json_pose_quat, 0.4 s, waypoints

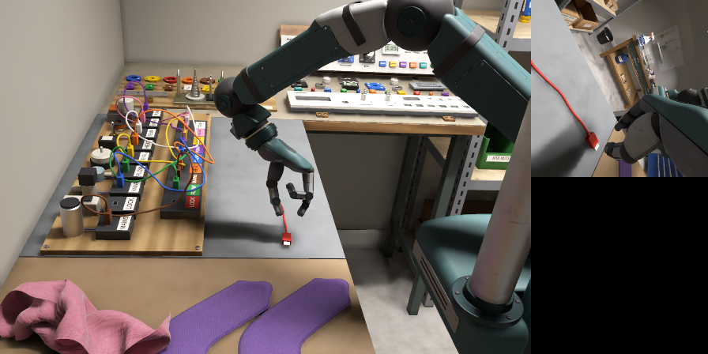R 281 384 69, -43 1 -90, -2 -100 0, 14, tips 15 26 124, 15 67 126, 7 44 74. Base. Camera -545 524 608, 87 -9 -49, -7 -100 6
{"arm": {"position": [0.281, 0.384, 0.069], "rotation": [0.001, -0.975, 0.011, 0.223], "gripper": 0.014, "thumb": [0.015, 0.026, 0.124], "index": [0.015, 0.067, 0.126], "middle": [0.007, 0.044, 0.074]}, "base": [0.000, 0.000, 0.000]}

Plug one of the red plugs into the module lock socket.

{"arm": {"position": [0.273, 0.388, 0.064], "rotation": [-0.002, -0.975, 0.000, 0.224], "gripper": 0.015, "thumb": [0.015, 0.027, 0.124], "middle": [0.006, 0.044, 0.074]}}
